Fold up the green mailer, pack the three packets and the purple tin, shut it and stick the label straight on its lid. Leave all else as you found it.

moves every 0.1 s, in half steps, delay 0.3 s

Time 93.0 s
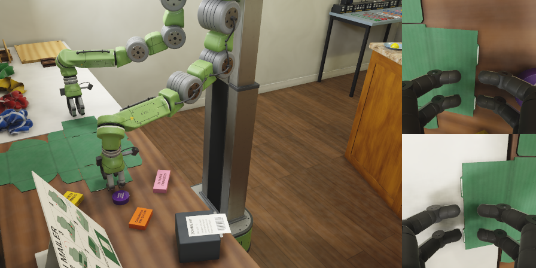C530 R365700621512597478545475414020t518482631i518518631m482518630r482482631e432629652 L427700502488597523545526415020t518518631i518482630m482482630r482518631e488627543

Rt500499500
hold
R502502499 L501502504
R505500494 L498500511
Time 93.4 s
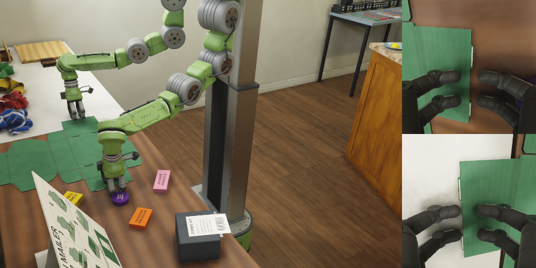C530 R365702621512597478545475414019t518483630i518518631m482518630r482482631e432629651 L427702501488597522545525414019t518518630i518482630m482482630r482518631e488628543

R509496486 L494498519
R513496481t500499501 L489498523
R512496482 L491496521
R509494486t500502500 L493492517t500498500
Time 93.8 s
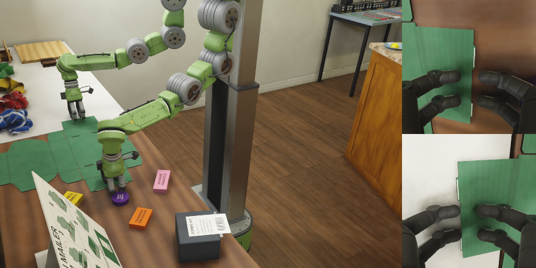C530 R366702619512597478545475414020t519482630i518518631m482518630r482482631e433629651 L427702503488597522545525414020t518518631i518482630m482482630r482518631e488628544

R507490490i500499500m500499500r500504498 L495490514t500496498i500501500m500501500r500496498
R507484490t500508496i500496498m500496498r500509495 L494484512t500492497i500504499m500504499r500492496
R507478490t500510495i500493497m500493497r500513494 L494476512t500490495i500507497m500507497r500488494
R509472489t500513494i500491495m500491495r500516492 L493472515t500488494i500508496m500508496r500485493
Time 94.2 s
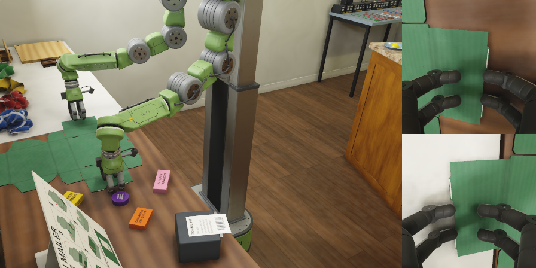C530 R366700618512597478545475414027t519475633i518518630m482518630r482475633e433629650 L426700505488597522545525414026t518525633i518482630m482482630r482525633e488628545

R511470485i500492496m500492496r500516493 L493472517
R512474479t500508498i500498500m500498500r500510496 L491474521t500493498i500499500m500499500r500492497
R515480477t500502501i500504503m500504503r500504500 L489478525t500497500r500495499
R516482474r500501501 L487482527i500497502m500497502r500498501
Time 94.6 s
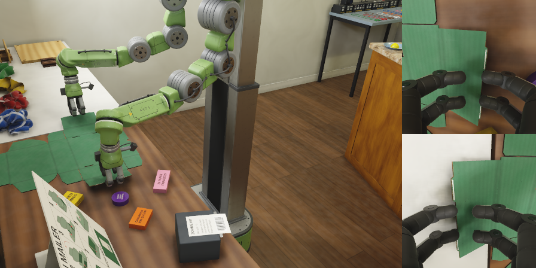C530 R367693617511597478545476414011t519482628i518509626m482509626r482482629e434627650 L425694506488597522545525414013t518519629i518490627m482490627r482519629e488625546

R516484474i500503501m500503501 L487484527
R517486473i500502501m500502501r500503501 L487484529t500498501i500498501m500498501r500497501
R514488478498500497500i500502501m500502501r500502501 L489486525503500500500t500498502i500498501m500498501r500498501
R503490500491498494500t500499502i500503501m500503501r500501501 L500488503511500505500t500500502i500497501m500497501r500500501
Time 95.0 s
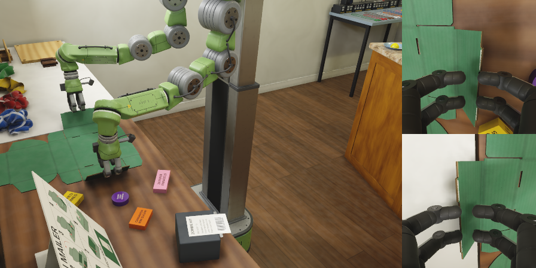C530 R369688613511597478545475414012t519484628i518512629m482512629r482483628e435625650 L424689509488597522545525414014t518517628i518488628m482488628r482517628e488624547

R490492524484498492500t500496502i500505501m500505501r500497502 L514492478516500508500t500503502i500495502m500495502r500503502
R482506537488500494500t500495501i500507501m500507501r500495501 L521506465512500506500t500505501i500493501m500493501r500505501
R480524541r500495501 L523524464r500504501
R482534540 L523532464501500502500
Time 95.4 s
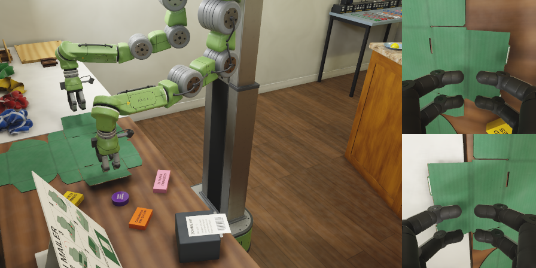C530 R369686612515595472545469416017t519483630i518516630m482516630r482484630e435624650 L423685510485595528544532416017t518517630i518484630m482484630r482517629e488622546

R484536536 L520536466
R491546521 L510548480
R501554504 L503556498
R506538491 L497538512
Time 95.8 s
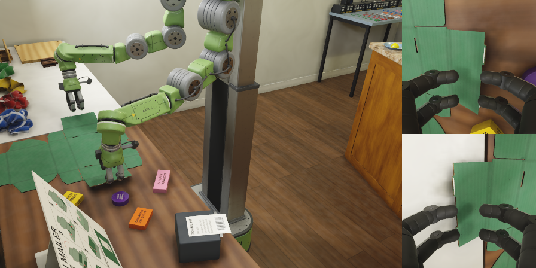C530 R365691620516594470544466417026t519479630i518521630m482521630r482479630e431625652 L427691503484594531544535417026t518521631i518479630m482479630r482520630e488623542

R510516483498500501500 L492514520
R515502479 L490502524
R518498477494500499500 L488498528505500504500
R515492479484500492500 L490492524517500510500
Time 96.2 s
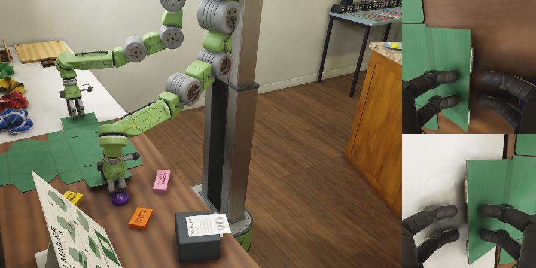C530 R365700619516594470544466417026t519479630i518521630m482521630r482479630e430628652 L426700503484594531544535417026t518521631i518479630m482479630r482520630e488627541

R510484483474500484500 L494484516527500513500
R505474489472500485500 L495474511528500515500
R504470495477500489500 L496470505521500512500
R504478499485500493500 L500478503513500508500
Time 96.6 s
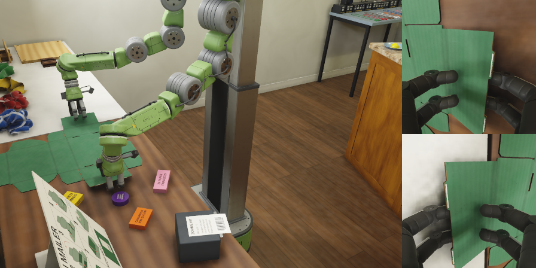C530 R368699614522589460542455421026t519479630i518521630m482521630r482479631e429628653 L424699508479589541541546421026t518521631i518479630m482479630r482521630e487626540

hold
hold
Rt500504500i500498500m500497500r500503500 Lt500496500i500502500m500502500r500497500
Rt500507500i500495500m500495500r500505500 Lt500493500i500505500m500504500r500495500
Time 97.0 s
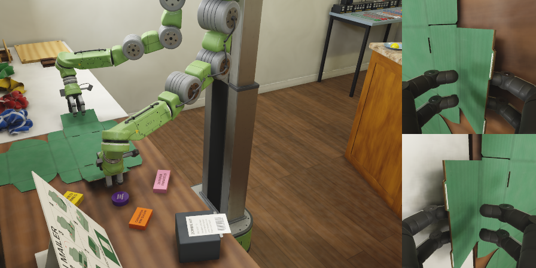C530 R369695613526583451539444427026t519479630i518521630m482521630r482479631e428626654 L423695509474583550538556427026t518521631i518479630m482479630r482521631e487624537

Rr500505500 Lm500504500r500495500
Rt500498500i500495500m500495500r500505500 Lt500501500i500505501m500504501r500495500
Ri500495500m500495500r500505500 Li500505500m500504500r500495500
Rt500497500i500495500m500495500r500505500 Lt500503500i500505500m500505500r500495500
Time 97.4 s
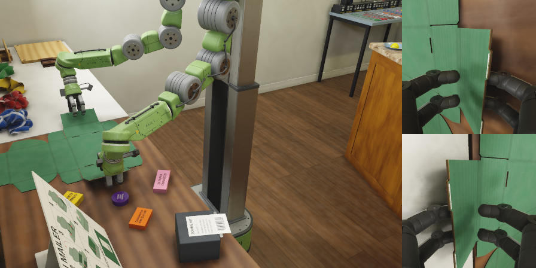C530 R369695613526583451539444427017t519484631i518517630m482517630r482482631e427626654 L423695509474583550538556427017t518516631i518483630m482482630r482517631e487624537

Ri500495500m500495500r500500499 Li500505500m500505500r500501500
Ri500495500m500495500 Li500505500m500505500r500502500
Ri500495500m500495500r500498500 Li500505500m500505500
Ri500495500m500495500r500499500 Li500505500m500505500
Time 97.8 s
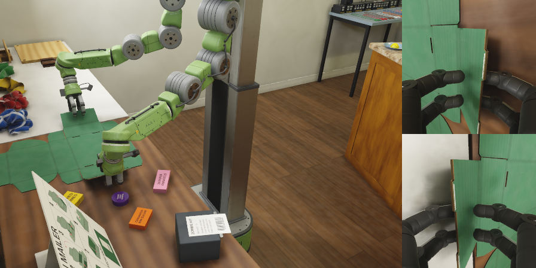C530 R369695613526583451539444427015t519481631i518512630m482512630r482486631e427626654 L423695509474583550538556427015t518519631i518488631m482487631r482513631e487624537

Ri500495500m500495500 Li500505500m500505500
Rt500509497i500492495m500492495r500510495 Lt500497500i500501500m500501500r500498499
Rt500515493i500485489m500485489r500519489 Lt500490496i500509494m500508494r500488494
Rt500518490i500481484m500481484r500524484 Lt500485492i500516487m500516488r500480488
